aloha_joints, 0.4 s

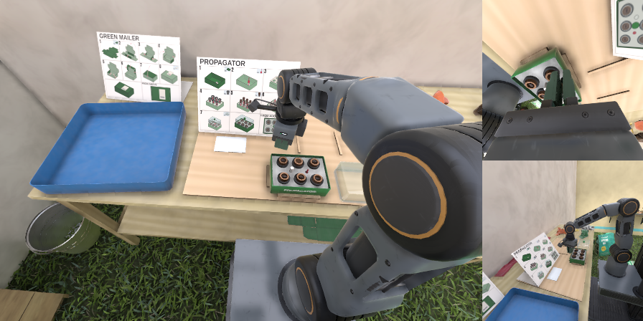R joints -12 1 116 0 63 -62, 410 74 102, 0 0 -100, 96 -28 0, 6. Torso joints 218. Base. Camera 13 171 553, 59 3 -81, 6 -100 0
[-0.205, 0.016, 2.027, 0.005, 1.097, -1.084, 0.07, 0.218, 0.000, 0.000, 0.000]

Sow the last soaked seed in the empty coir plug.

[-0.088, -0.084, 2.143, 0.000, 1.081, -1.431, 0.07, 0.218, 0.000, 0.000, 0.000]
